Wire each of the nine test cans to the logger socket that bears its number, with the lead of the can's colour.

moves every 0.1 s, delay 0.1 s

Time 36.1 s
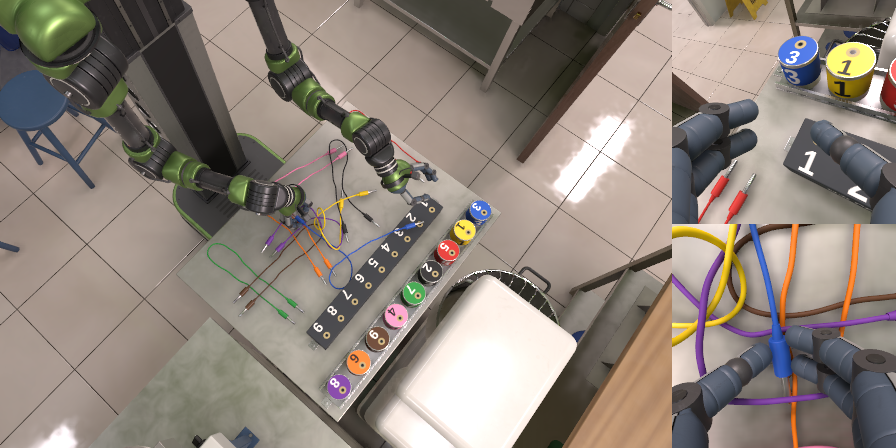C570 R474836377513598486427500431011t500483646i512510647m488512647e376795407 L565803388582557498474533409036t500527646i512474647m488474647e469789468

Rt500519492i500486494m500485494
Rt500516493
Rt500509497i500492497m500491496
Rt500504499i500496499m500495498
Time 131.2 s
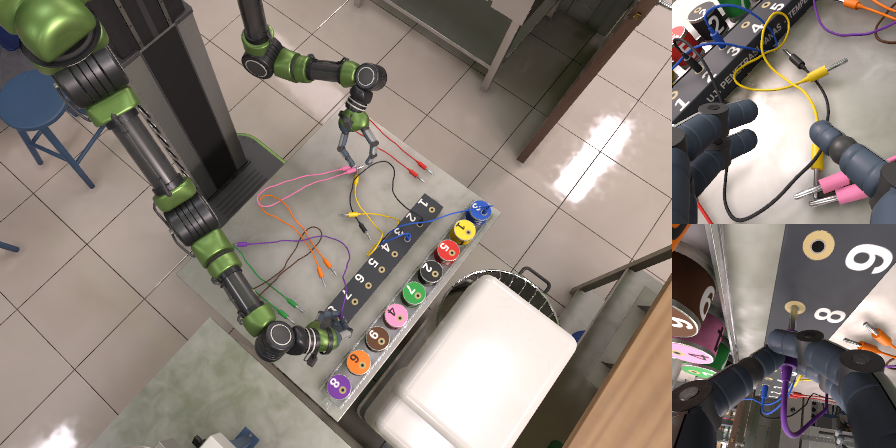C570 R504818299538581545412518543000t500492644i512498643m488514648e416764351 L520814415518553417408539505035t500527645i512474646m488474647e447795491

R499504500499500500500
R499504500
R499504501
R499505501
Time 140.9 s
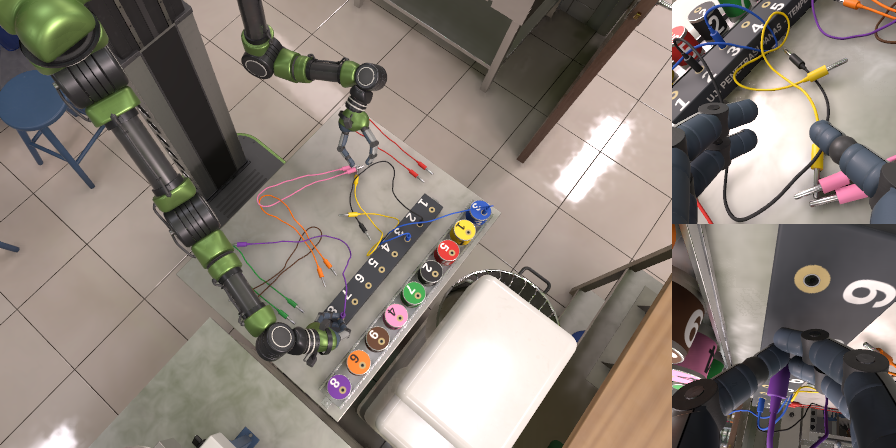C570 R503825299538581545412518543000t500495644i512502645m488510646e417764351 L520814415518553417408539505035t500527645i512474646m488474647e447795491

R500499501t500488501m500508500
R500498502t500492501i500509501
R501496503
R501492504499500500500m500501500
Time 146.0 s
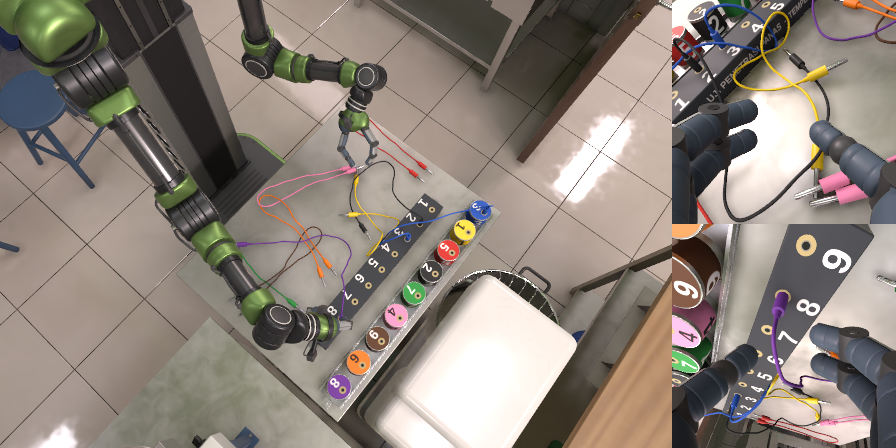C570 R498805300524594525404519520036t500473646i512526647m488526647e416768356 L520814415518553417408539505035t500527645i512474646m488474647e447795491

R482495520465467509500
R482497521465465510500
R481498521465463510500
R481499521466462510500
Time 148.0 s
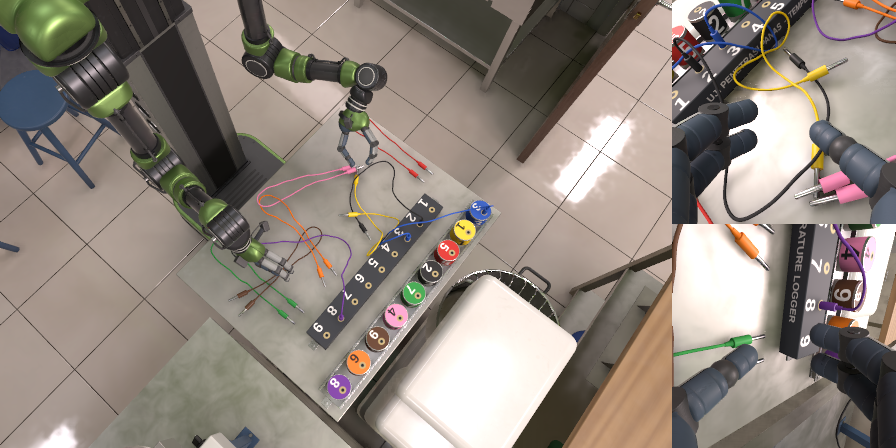C570 R465809330565567465561426473036t500473646i512526647m488526647e384794400 L520814415517553417408539505035t500527645i512474646m488474647e447795491

R480508516488451521500
R480508516490452522500
R481508516492453523500
R485507513494461519500
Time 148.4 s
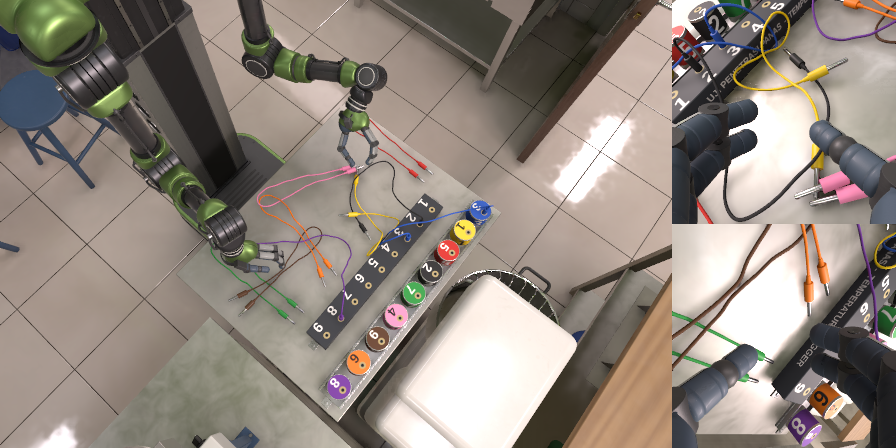C570 R458813336558581495578446531036t500473646i512526647m488526647e383794400 L520814415517553417408539505035t500527645i512474646m488474647e447795491

R491504508497476512500
hold
R498500502
hold
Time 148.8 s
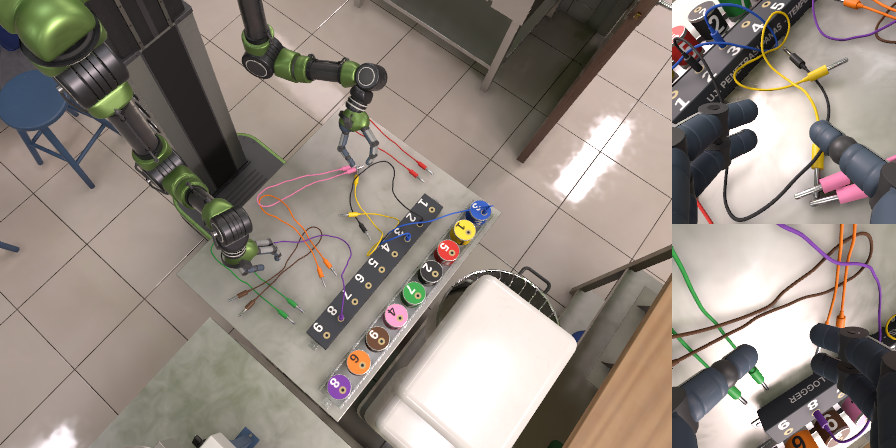C570 R454815339546588507573458554036t500473646i512526647m488526647e385794399 L520814415517553417408539505035t500527645i512474646m488474647e447795491

hold
R494502506499486508500
R490505511498472517500
R486507514498462524500
R485508515499460526500
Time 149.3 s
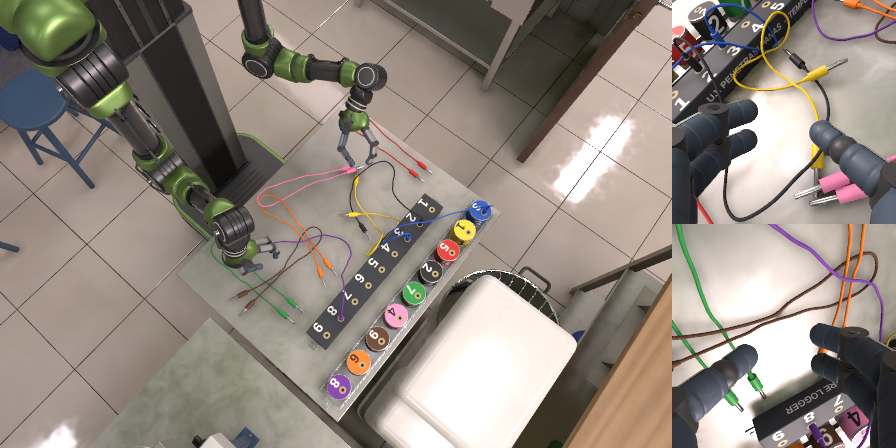C570 R453816341538592512568464563036t500473646i512526647m488526647e386794398 L520814415518553417408539505035t500527645i512474646m488474647e447795491

R485509516501460528500
R484509516502461529500
R485509516504463529500
R485510516505465530500
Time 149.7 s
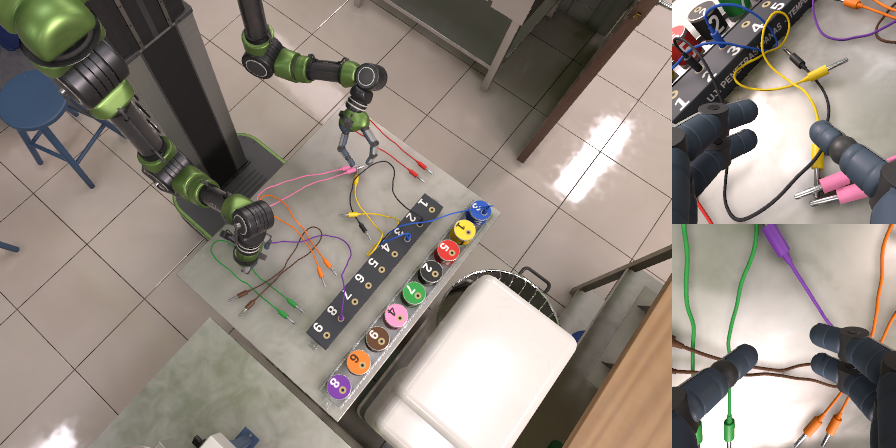C570 R447819346499598521540481590036t500473646i512526647m488526647e390793397 L520814415518553417408539505035t500527645i512474646m488474647e447795491

R485511517506466531500
R485511517507467531500
R485512517507468531500
R485514517508469531500
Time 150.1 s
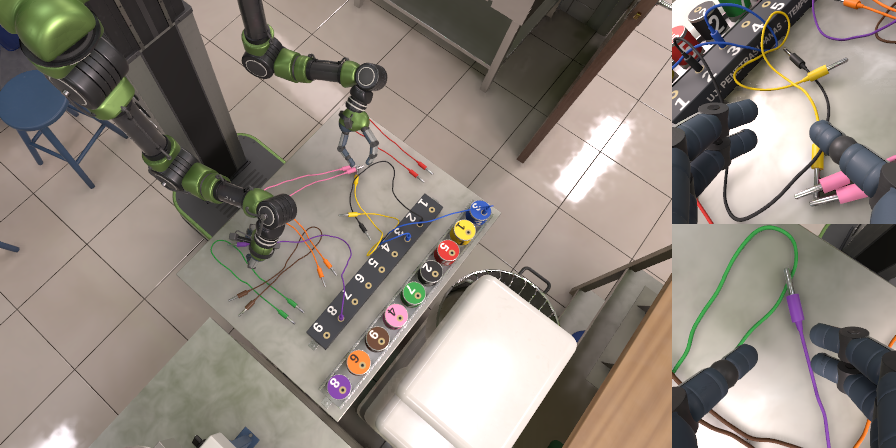C570 R441823352456588519507483598036t500473646i512526647m488526647e394792398 L520814415518553417408539505035t500527645i512474646m488474647e447795491

R486518516507473528500
R487520514507477524500
R490519510505484517500
R493515507503489511500
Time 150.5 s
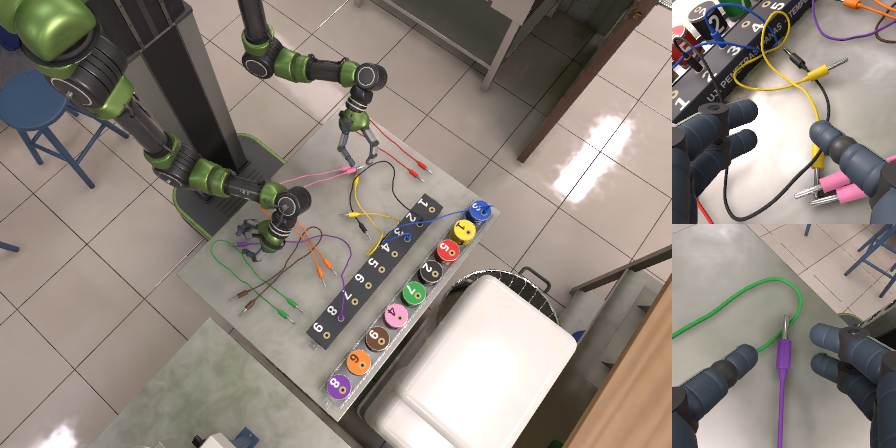C570 R436827356427568507484474595036t500473646i512526647m488526647e394793401 L520814415518553417408539505035t500527645i512474646m488474647e447795491

R496509503502495506500
hold
hold
R499500501
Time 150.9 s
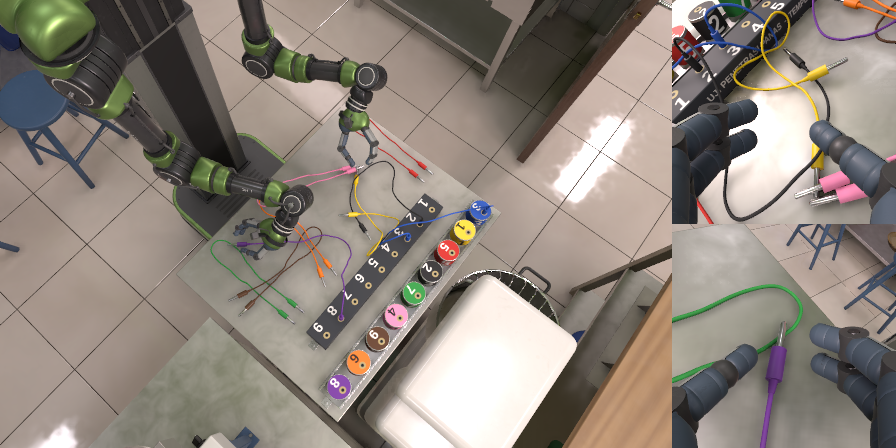C570 R434831358418557500477467591036t500473646i512526647m488526647e394793402 L520814415517553417408539505035t500527645i512474646m488474647e447795491

hold
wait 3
R500500499
hold
hold
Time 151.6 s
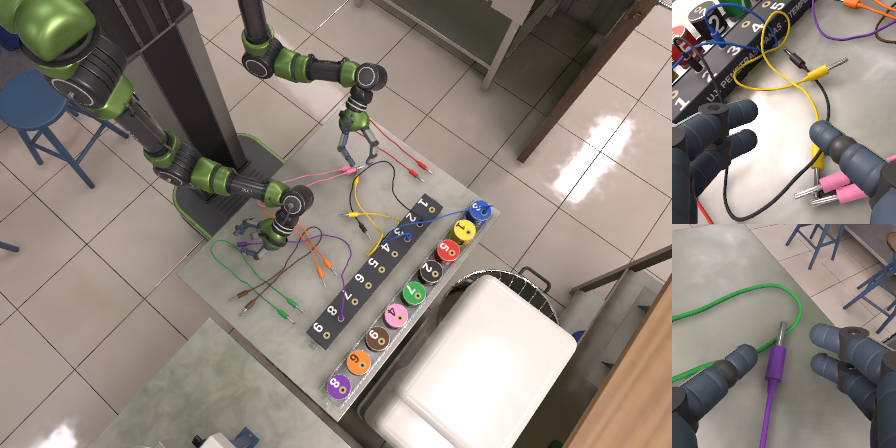C570 R434832358418557500477467591036t500473646i512526647m488526647e394793402 L520814415517553417408539505035t500527645i512474646m488474647e447795491

R499500500
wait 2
R499501502500499500500t500505500i500495500m500494500
R499502502500498500500
R499503503500497500500t500505500i500495500
R499504503t500505500i500495500m500494500
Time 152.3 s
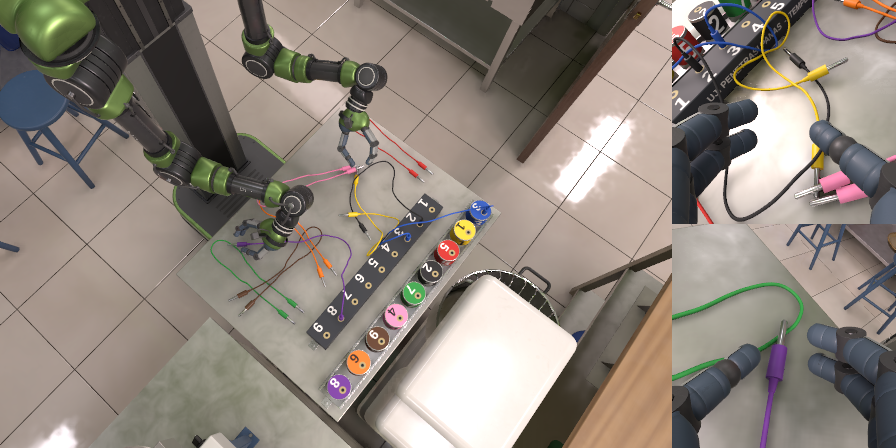C570 R434832358418557500476467591030t500476646i512523647m488523647e394793402 L520814415517553417408539505035t500527645i512474646m488474647e447795491

R499504503499497499500t500505500i500495500m500495500
R499504503t500504499i500497499m500497499
R499504502t500516493i500487495m500487495
R499505501500499500500t500506498i500495498m500495498
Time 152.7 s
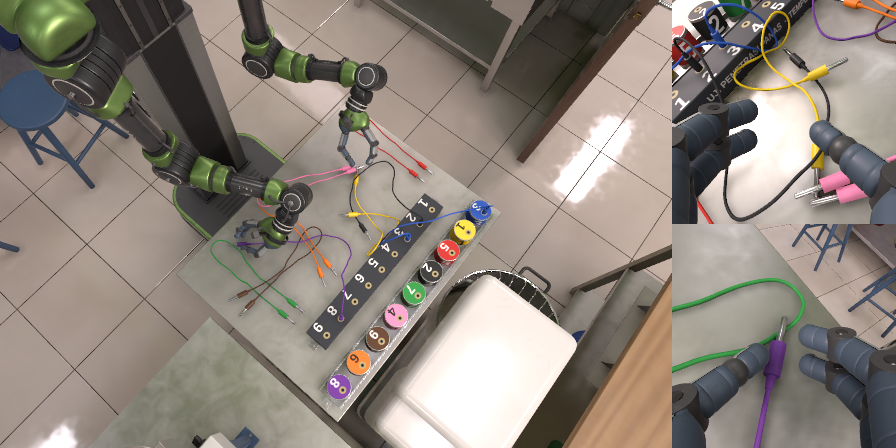C570 R434834359418558497473467591019t500481645i512518647m488517647e393793402 L520814415517553417408539505035t500527645i512474646m488474647e447795491

R499507501t500514494i500489496m500488496
R499508501t500493503i500505502m500505502
R499508501t500492504i500505503m500506503
R499509500t500487506m500508503
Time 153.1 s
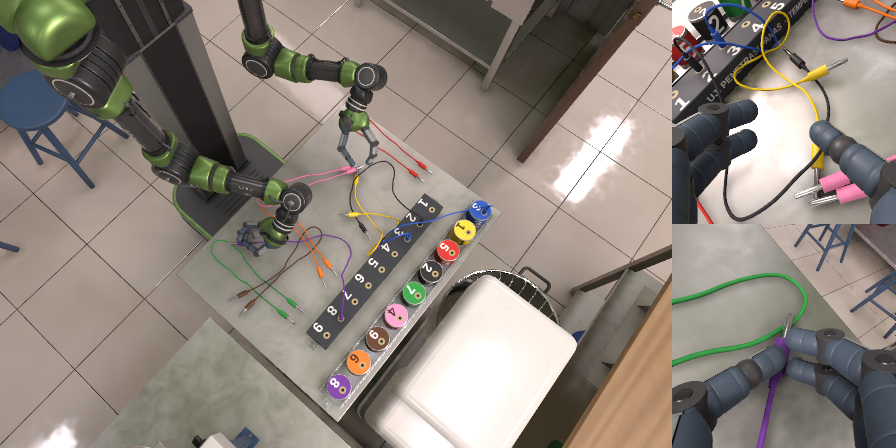C570 R434835359418558496472467590000t500494640i512509643m488508643e392793403 L520814415517553417408539505035t500527645i512474646m488474647e447795491

R499507497t500492504
R499504495t500496501
R499504496t500495502
Rt500493502
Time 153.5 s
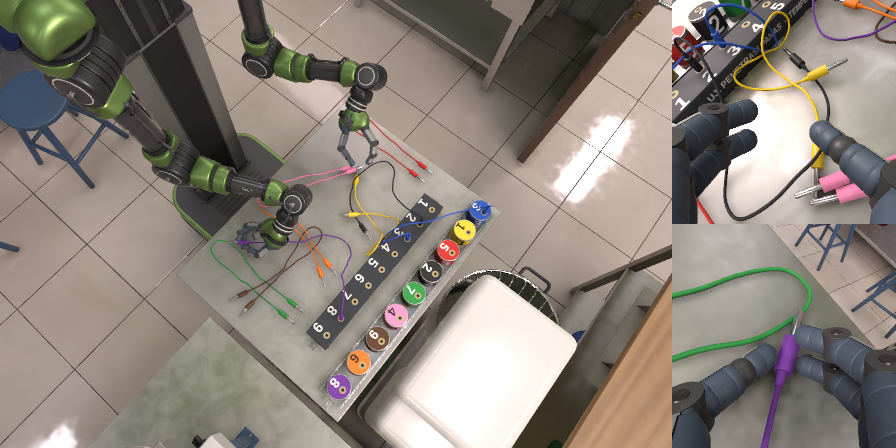C570 R434837359418558496473467590011t500487644i512516647m488516646e393793402 L520814415517553417408539505035t500527645i512474646m488474647e447794491

R499503498t500491503
Rt500490503
Rt500488504
Rt500487504m500498500
